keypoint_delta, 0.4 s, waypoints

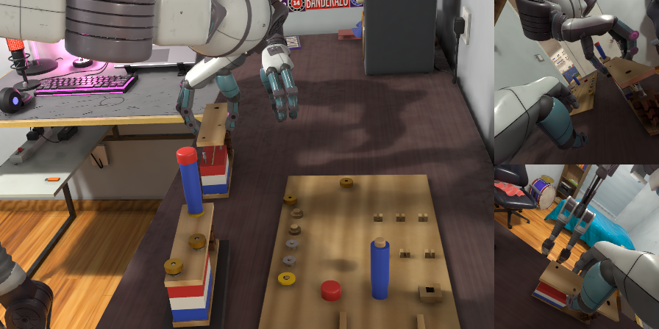R -123 495 1158, -3 100 0, -100 -3 5, 49, tips 21 22 153, 33 91 155, 9 92 154. L 30 536 1278, 8 90 -42, -17 43 89, 60, tips 21 -18 153, 30 -98 154, 6 -99 154. Base. Camera 634, -4 46 89, 100 10 0

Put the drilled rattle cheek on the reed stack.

R499512501486499501515501499t501515498i499491499m500492498 L500499499501498496500502504t500500500i500500500m500501500 B500500500
